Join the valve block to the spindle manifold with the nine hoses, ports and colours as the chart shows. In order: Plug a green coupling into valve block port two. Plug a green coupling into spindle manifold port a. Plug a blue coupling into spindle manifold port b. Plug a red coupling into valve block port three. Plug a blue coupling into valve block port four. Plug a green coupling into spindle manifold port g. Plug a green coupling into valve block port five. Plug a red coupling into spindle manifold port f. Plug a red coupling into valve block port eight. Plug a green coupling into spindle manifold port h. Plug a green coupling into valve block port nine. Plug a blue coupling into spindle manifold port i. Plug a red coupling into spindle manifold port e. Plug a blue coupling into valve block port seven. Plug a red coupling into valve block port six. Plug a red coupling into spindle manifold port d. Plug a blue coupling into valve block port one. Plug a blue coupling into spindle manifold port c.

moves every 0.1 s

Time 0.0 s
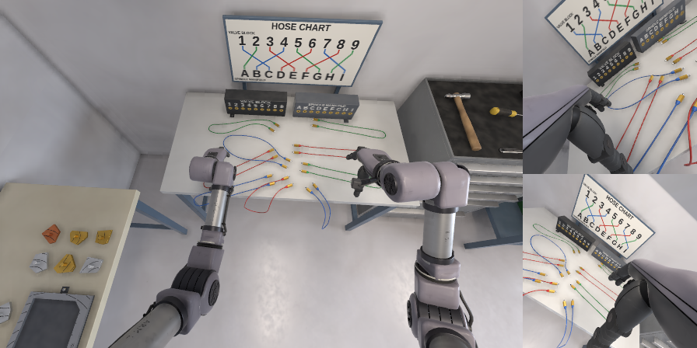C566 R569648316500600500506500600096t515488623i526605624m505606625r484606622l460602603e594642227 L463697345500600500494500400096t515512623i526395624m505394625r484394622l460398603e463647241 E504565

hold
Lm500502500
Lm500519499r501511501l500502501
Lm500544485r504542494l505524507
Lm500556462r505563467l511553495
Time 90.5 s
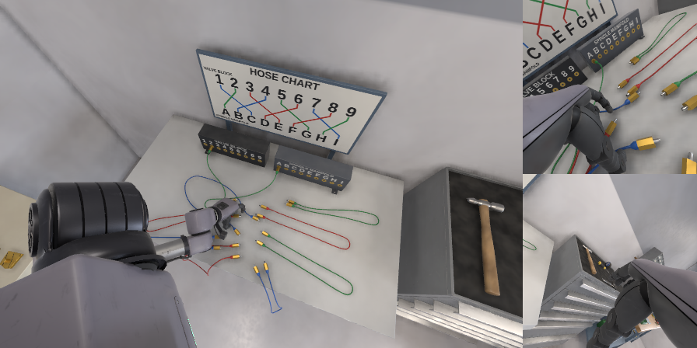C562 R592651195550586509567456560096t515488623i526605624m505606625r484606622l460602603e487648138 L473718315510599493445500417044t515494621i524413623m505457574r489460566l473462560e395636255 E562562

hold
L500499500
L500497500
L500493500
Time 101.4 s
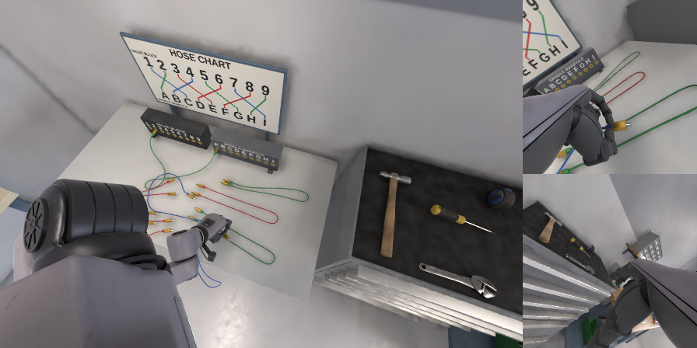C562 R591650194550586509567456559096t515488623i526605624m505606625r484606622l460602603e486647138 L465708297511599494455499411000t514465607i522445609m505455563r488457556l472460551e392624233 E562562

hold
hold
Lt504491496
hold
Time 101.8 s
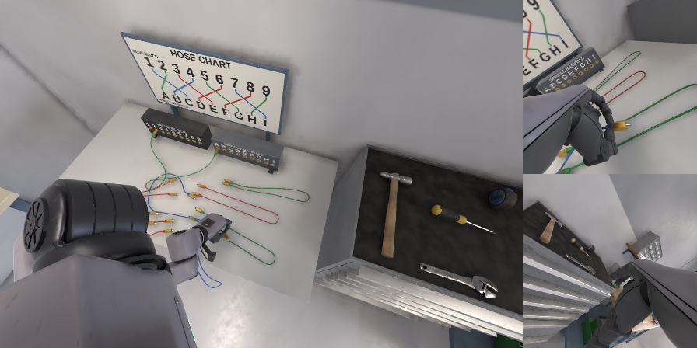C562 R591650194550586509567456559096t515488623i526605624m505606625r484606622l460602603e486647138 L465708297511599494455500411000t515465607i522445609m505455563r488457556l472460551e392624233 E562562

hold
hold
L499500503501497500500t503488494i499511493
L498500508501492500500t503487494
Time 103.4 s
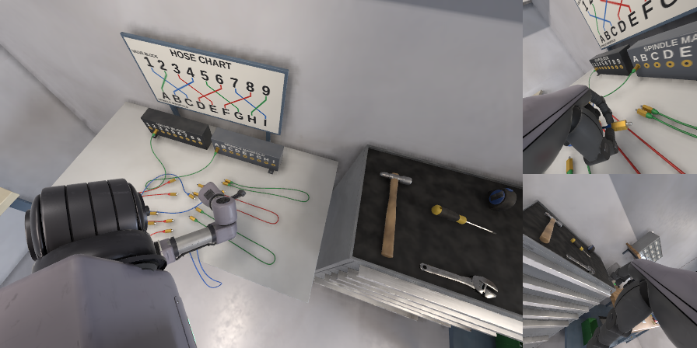C562 R591650194550586509567455559096t515488623i526605624m505606625r484606622l460602603e486647138 L454710338496598522575517436000t515465608i522446610m505455563r488457556l472460551e411646264 E562562

L489502542505464502500
L489502543505463501500
L491502540504467501500
L492502539503471501500
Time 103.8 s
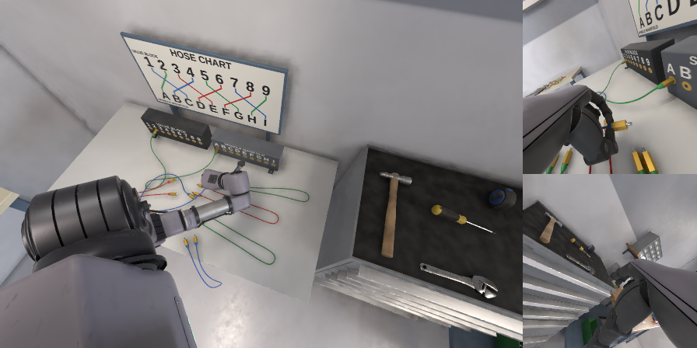C562 R591650194550586509567455559096t515488623i526605624m505606625r484606622l460602603e486647138 L449710356484596524596521481000t515465608i522446610m505455563r488457556l472460551e423649286 E562562

L497503536502478501500
L502505535501484501500
L507505532501492501500
L509505528
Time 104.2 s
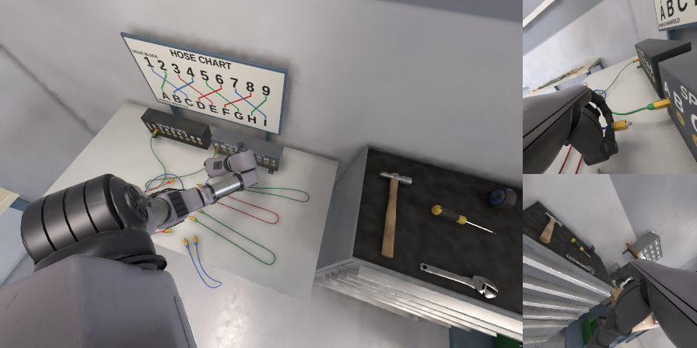C562 R591650194550586509567455559096t515488623i526605624m505606625r484606622l460602603e486647138 L449712370477595521597523505000t515465608i522446610m505455563r488457556l472460551e437647301 E562562

L508504523500500500500
L506503519
L505501514
L503500508
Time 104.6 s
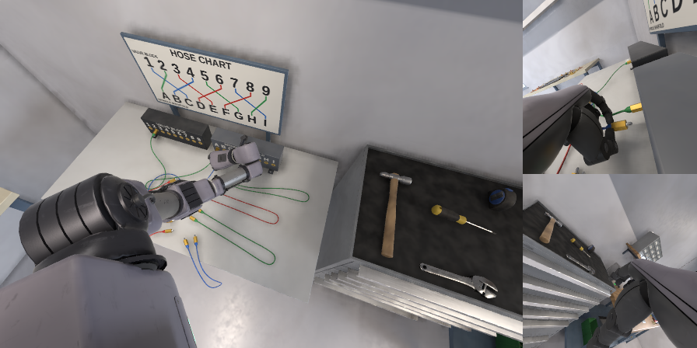C562 R591650194550586509567455559096t515488623i526605624m505606625r484606622l460602603e486647138 L451713378477595521597523505000t515465608i522446610m505455563r488457556l472460551e445646306 E562562

Lt503490495i499509494m500499499
L500500501t503494497i500506496r500500499
hold
hold
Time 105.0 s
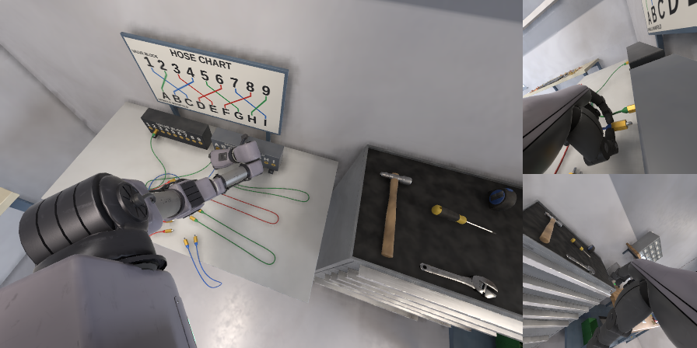C562 R591650194550586509567456559096t515488623i526605624m505606625r484606622l460602603e486647138 L452713379477595521597523505000t516465608i522445610m505454562r488457555l472460551e446645307 E562562

hold
hold
L499500500
hold
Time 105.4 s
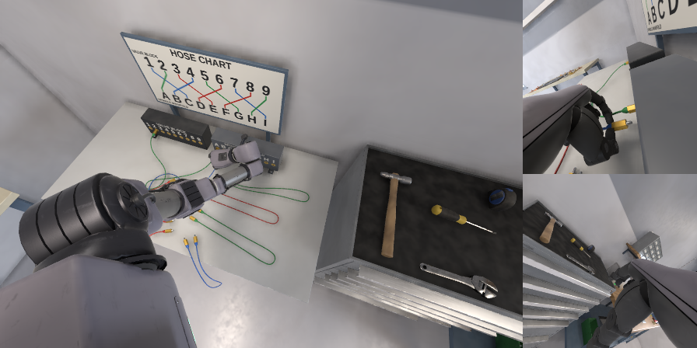C562 R591650194550586509567456559096t515488623i526605624m505606625r484606622l460602603e486647138 L452713379477595521597523505000t516465608i522445610m505454562r488457555l472460551e446645307 E562562

hold
hold
L501500501499501500500
L502500503499503500500
L503499506499504500500
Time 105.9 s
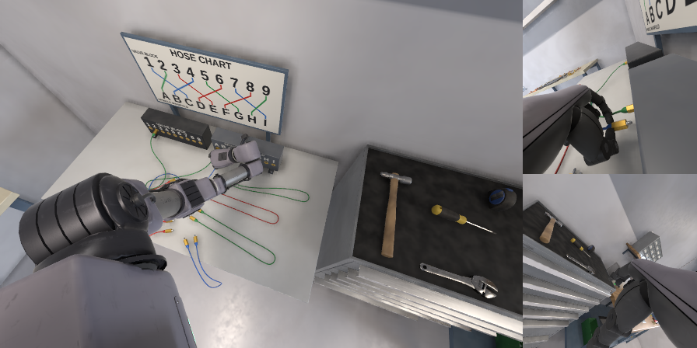C562 R591650194550586509567456559096t515488623i526605624m505606625r484606622l460602603e486647138 L452714380477595521597523503000t516465608i522445610m505454562r488457555l472460551e446645307 E562562

L503499508498504501500
L504499510
L504499510500501500500
L504499509
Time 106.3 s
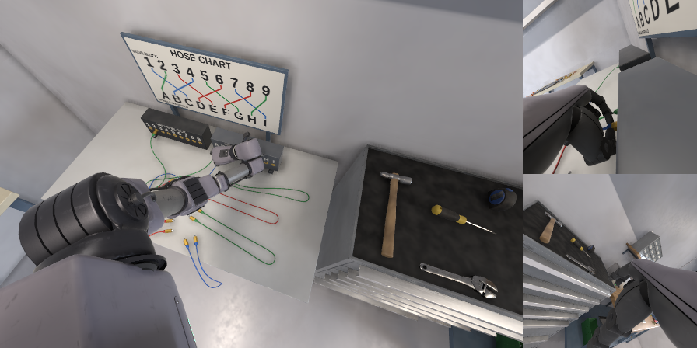C562 R592650194550586509567455559096t515488623i526605624m505606625r484606622l460602603e486647138 L454713383477595520597523499000t516465608i522445610m505454562r488457555l472460551e449644309 E562562

L504499508
L504498508t502492497i499508496r500500501
L504497509t502491496i499509495
Lt502490495i499511493
